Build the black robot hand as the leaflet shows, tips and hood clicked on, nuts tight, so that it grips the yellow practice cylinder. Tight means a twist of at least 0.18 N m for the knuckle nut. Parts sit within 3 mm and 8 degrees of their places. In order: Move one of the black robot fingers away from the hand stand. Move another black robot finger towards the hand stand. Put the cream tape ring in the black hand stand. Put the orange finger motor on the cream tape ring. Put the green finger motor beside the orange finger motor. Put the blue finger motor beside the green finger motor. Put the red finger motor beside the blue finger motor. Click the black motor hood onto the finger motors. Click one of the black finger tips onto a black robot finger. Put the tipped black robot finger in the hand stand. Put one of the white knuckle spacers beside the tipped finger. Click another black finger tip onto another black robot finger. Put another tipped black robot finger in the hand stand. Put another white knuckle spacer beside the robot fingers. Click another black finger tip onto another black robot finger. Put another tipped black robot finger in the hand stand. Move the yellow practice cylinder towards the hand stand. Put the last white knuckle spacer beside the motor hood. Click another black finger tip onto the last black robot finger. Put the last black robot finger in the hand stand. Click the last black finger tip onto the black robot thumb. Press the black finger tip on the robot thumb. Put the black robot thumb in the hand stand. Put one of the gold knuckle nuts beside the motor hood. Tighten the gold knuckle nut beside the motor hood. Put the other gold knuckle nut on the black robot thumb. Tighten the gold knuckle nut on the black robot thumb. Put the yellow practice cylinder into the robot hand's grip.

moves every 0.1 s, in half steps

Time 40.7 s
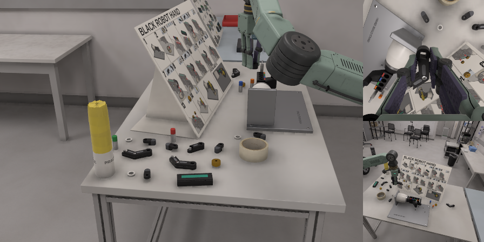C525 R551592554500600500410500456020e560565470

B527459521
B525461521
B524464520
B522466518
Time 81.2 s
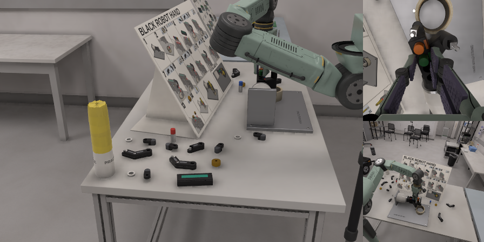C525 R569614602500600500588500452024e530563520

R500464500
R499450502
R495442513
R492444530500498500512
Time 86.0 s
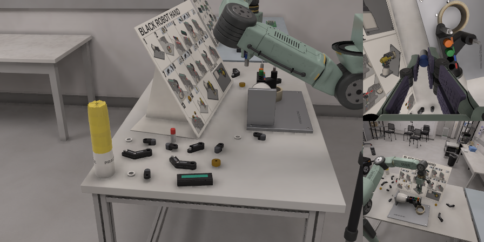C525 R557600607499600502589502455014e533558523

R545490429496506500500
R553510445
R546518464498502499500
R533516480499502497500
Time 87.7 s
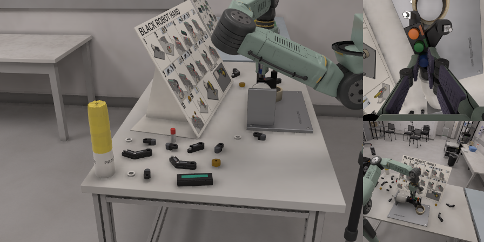C525 R568613596499600500588501452014e531560514

R498522499
R500512500
hold
R500502500
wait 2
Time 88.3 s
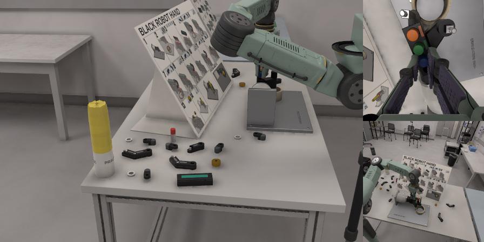C525 R568615596500600501588501452014e531561514

R500500500500500500514
R500500500500500500510
hold
hold
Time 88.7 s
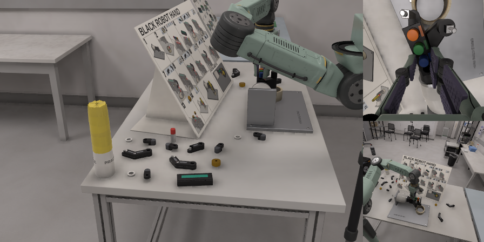C525 R568615596500600501588501452024e531561514

hold
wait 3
R500490500
R500480500
R496464495
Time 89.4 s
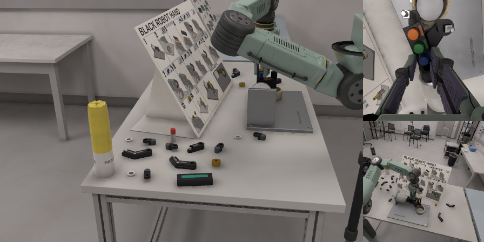C525 R568613596500600501588501452024e531560514

R492452486500500500512
R478454466501502498500
R462460446e495512437
R446478422502504497500
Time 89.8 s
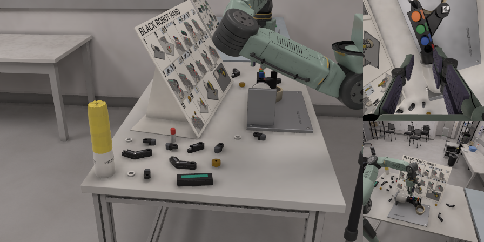C525 R563603589500600502587501451036e531560505

R434492406504506498500
R428498396504506498500
R428500393502506497500e530524372
R425502390502506497500e548510368
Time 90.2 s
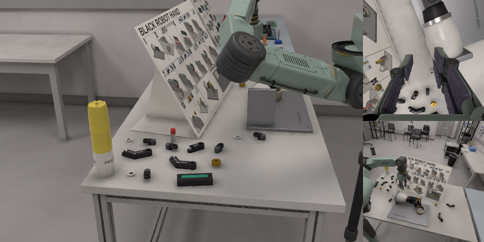C525 R548602568503600505585500447036e534568479

R428500393504504498500e556508382
R426500392505504496500e567500391
R424502396502506497500e565502408
R421506401502506497500e561498427
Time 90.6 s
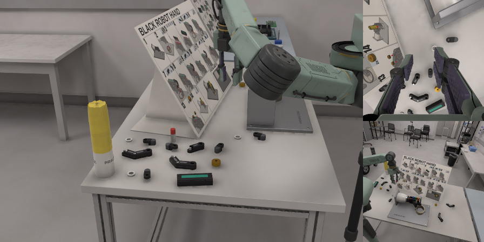C525 R534602547506599508583500444036e547570455

R419512416504506498500e541510450
R410524439504504498500e519510474
R402540462504504498500e502504497
R392554484503506499500
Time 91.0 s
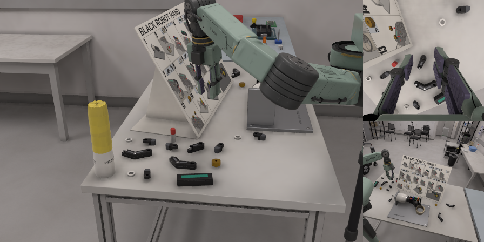C525 R513607530510599512581499441036e553571449

R389558500503506499500
R397558510503504499500
R411552511504504500500
R438536508
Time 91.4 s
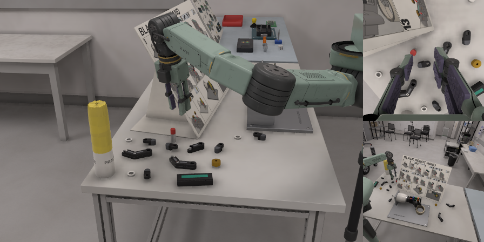C525 R491619530512598515578500437036e544579456

R462522506
R482510503499500502500
R494504503
hold
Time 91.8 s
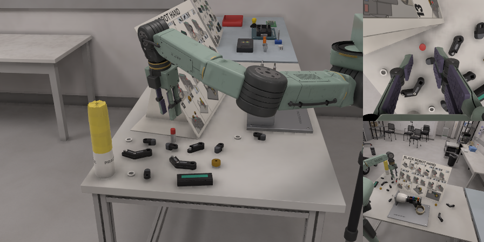C525 R486622531512598515578500437036e541580459

hold
hold
hold
R501508503
R501520505
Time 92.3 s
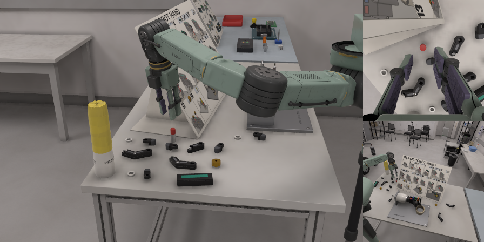C525 R486622531512598515578500437036e541581459

R505538507
R506550510
R505552507
R505548507
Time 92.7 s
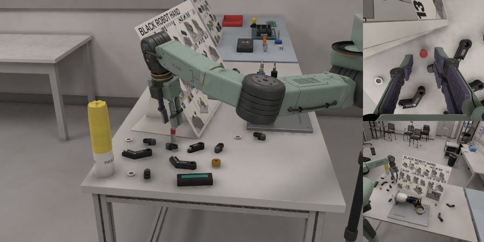C525 R487632533512598515578500437036e541585458

R504536505
R504524505
hold
R500504500
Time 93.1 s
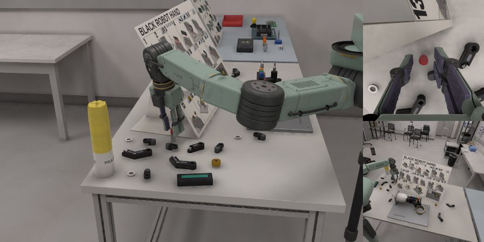C525 R488638534512598515578500437036e541588458

hold
R500500500500500500464
hold
hold
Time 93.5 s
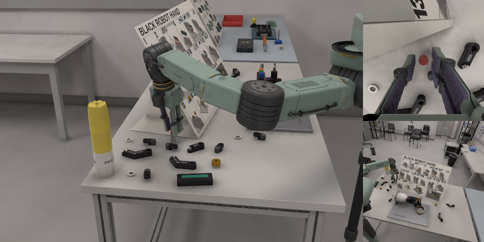C525 R488638534512598515578500437024e541588458

hold
hold
hold
hold
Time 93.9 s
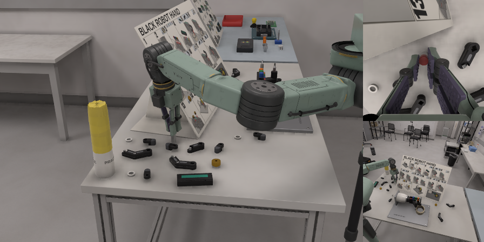C525 R488638534512598515578500437014e541588458

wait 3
R498490499
R498478496
R501458494
R509442492
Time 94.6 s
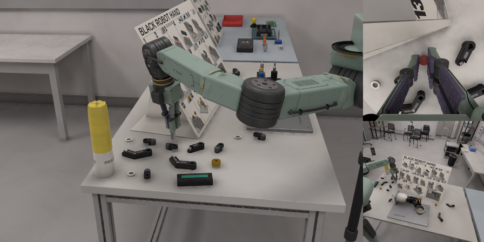C525 R488633533512598515578500437014e541586458

R529424489500498500500
R549416487
R571410485500496500500
R586410487501494498500
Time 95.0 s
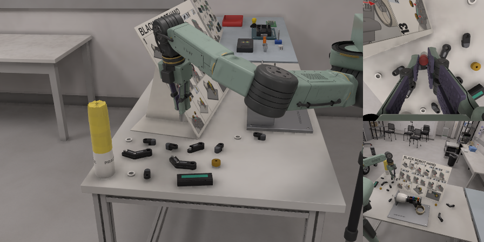C525 R495618531511598515579501438014e547577453

R594412490
R595418495499496497500
R591436514499494497500
R589454538499494497500e521458500
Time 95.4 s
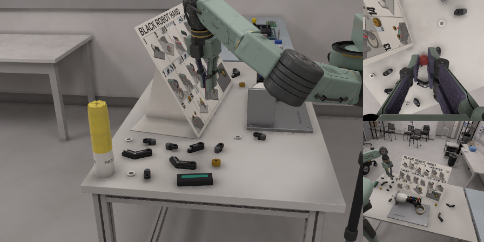C525 R515600529510598516581501442014e556568447

R587476566499496497500e503458518
R580496585501496498500e487464534
R578508601501494498500e468476548
R578512605501494498500e443500562
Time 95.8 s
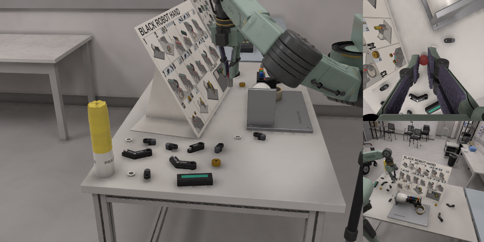C525 R535596548509598515584501445014e553560454

R579514608503496499500e430516577
R579514608503496499500e429518591
R580512609501494498500e438504603
R578512605503494499500e445506611
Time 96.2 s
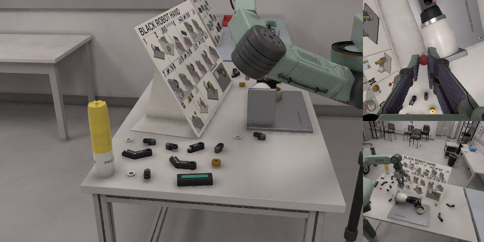C525 R552599570509598516586500449014e539561473

R573512598503496499500e455506610
R559510582503496499500e463516601
R544506560e476514578
R526504538
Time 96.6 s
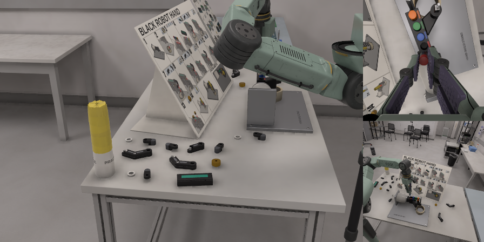C525 R565601588509598516587500451014e531563495

R512502519
hold
hold
hold
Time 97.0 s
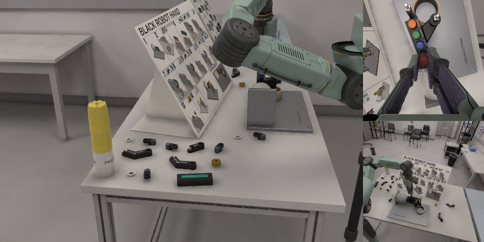C525 R567602590509598517587501451014e531563497

R500504500499498502500
R500510500
R500518500500500504500
R499526497
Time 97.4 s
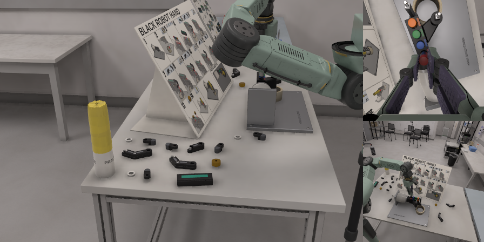C525 R567605590506598517587503452014e531563497

R501530498501500503500
R500532500
R500532500
R500532500
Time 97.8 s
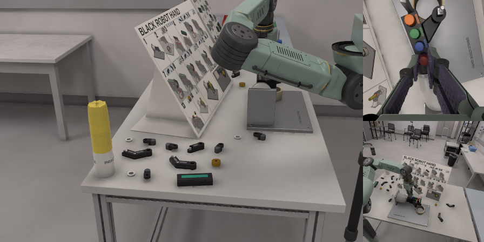C525 R567612590506598517587503452014e530565497

R500522500
R500512500
R500504500
hold
hold
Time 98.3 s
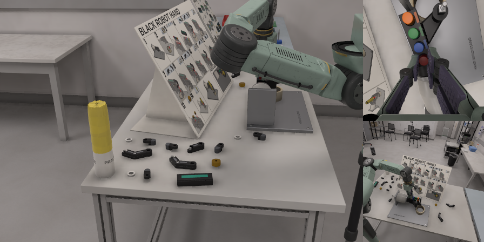C525 R567614590506598517587503452014e530566497

R500500500500500500515
R500500500500500500510
hold
hold
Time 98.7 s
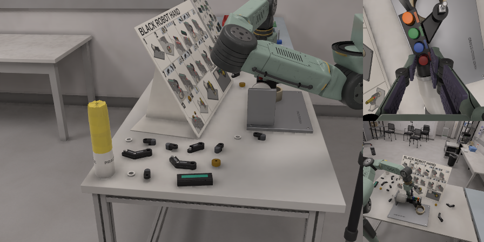C525 R567614590506598517587503452024e530566497

hold
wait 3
R500492500
R498480499
R497464494500502500500
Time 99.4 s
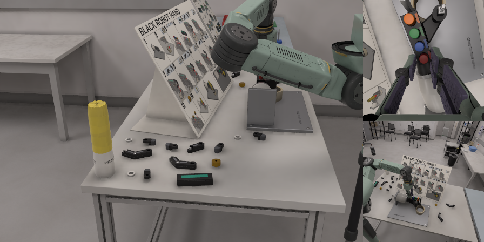C525 R566611590506598517587503452024e530566497

R493456484499504502526
R482458464499508502500
R469466443498514503500
R455480418497520505500
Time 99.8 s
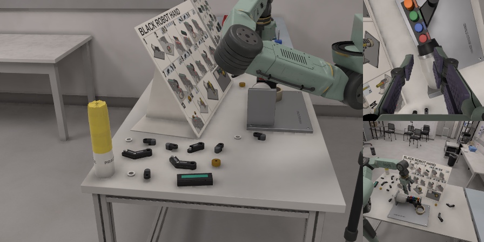C525 R563603583505599516584504446034e532565490

R445492399495524504500
R439504389495528504500e530538392
R439514389494528506500e551514384
R440522387494528506500e562512385
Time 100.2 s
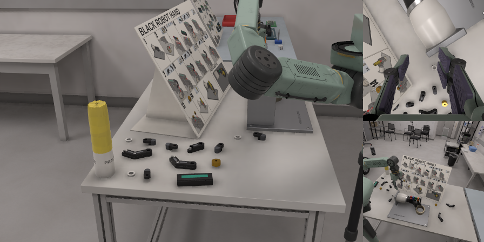C525 R549604557504599513570506429050e538572467

R443528391495528504500e569512397
R439534389495528504500e579506403
R439536389494528506500e587494414
R441536390494528506500e581500427
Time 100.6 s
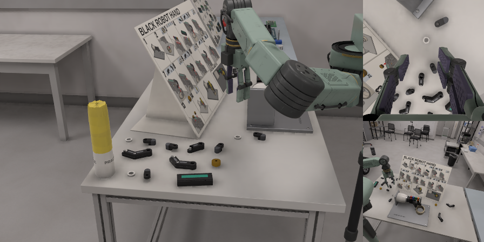C525 R538610536503599510556506417050e555574445

R441534390494528506500e576504440
R442534393495528504500e569504452
R441536390494528503500e564500461
R440536392494528503500e551514467
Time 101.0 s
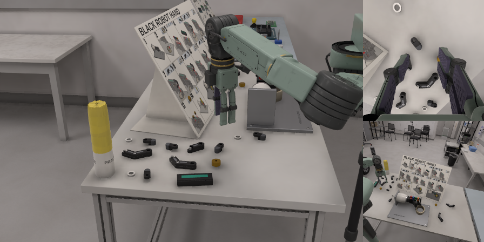C525 R524618509503600506534504406050e571576434

R440534392495528504500e548510472
R439536389495528504500e542502480
R441534390493526505500e531512483
R448530405494524503500e516522488
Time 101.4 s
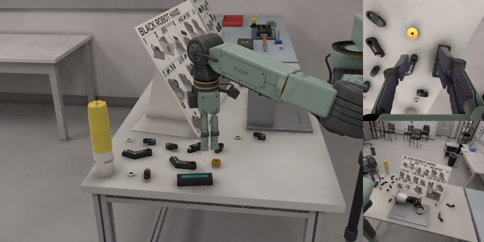C525 R511626486501600502514502401050e579579429

R455528418495522504500e508520493
R467520442496514502500
R479512465496508502500
R489506487
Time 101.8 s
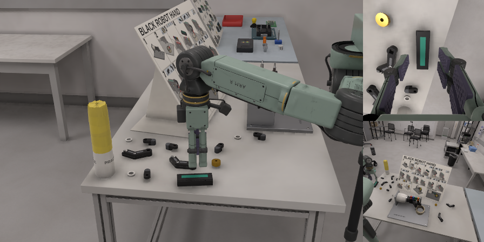C525 R505630474501600500504500400050e581582427

R495502497
hold
R500500500
R500502500
R499510502500502500500
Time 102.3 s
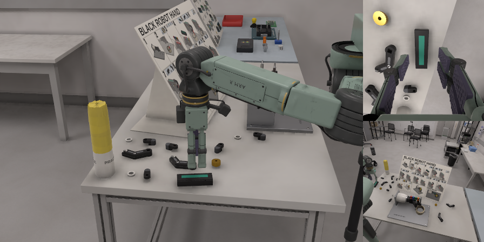C525 R505630474500600500504500400050e581582427

R498520503
R497536505
R497548505
R498552503
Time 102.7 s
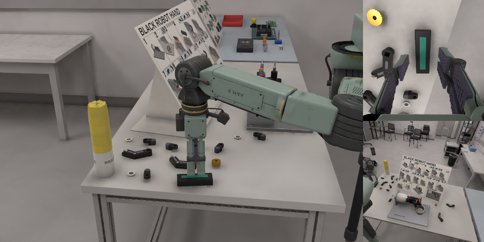C525 R505637475500600500504500400050e580586427

R497550501
R499538502
R500524500
R500510500
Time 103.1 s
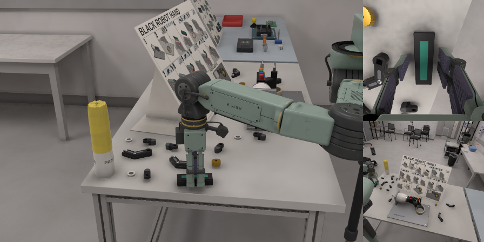C525 R504645475500600500504500400050e580590427

hold
R500500500500502500500
R500500500500502500460
R500500500500500500460
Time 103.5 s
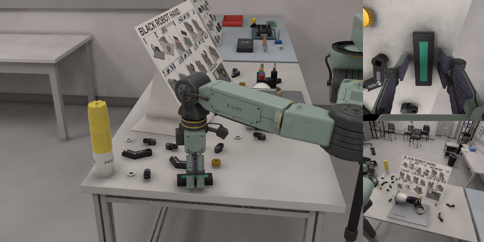C525 R504646475500600500503500400049e580590427

R500500500500500500460
R500500500500500500460
R500500500500500500464
hold
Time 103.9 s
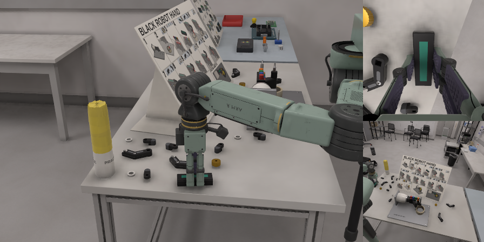C525 R504646475500600500503500400030e580590427

hold
hold
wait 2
R500490500
R502480501
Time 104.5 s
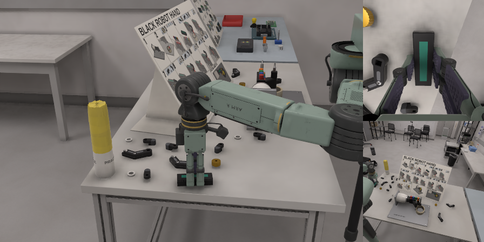C525 R504645475500600500503500400029e580590427

R503464506500498500500
R505454515500494500500
R512450535500490500500
R523450557500484500500
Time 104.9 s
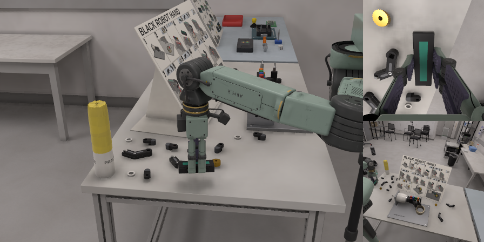C525 R506636479500600500507500400029e579585428

R534458582500476500500
R540466602501470498500
R543472610501468498500
R543474613503466499500
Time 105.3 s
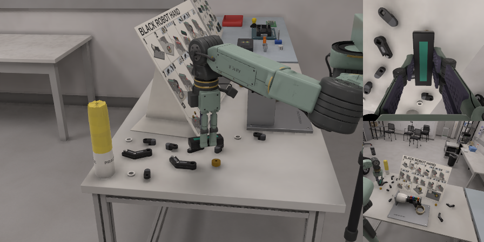C525 R514628500500600499528499404029e573577432

R543474613502466501500
R544474611503466499500
R546472617503464499500
R544474616501464498500e437466565
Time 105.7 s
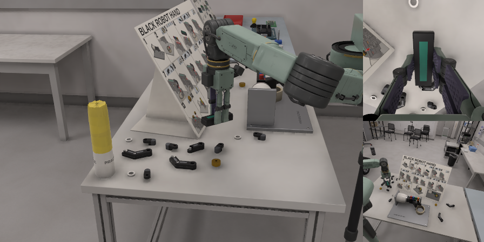C525 R524622525499600500552500414029e562567443

R544474616501466498500e430478573
R543474613503466499500e427496578
R545472614502466501500e426500589
R545474614502466501500e431496599
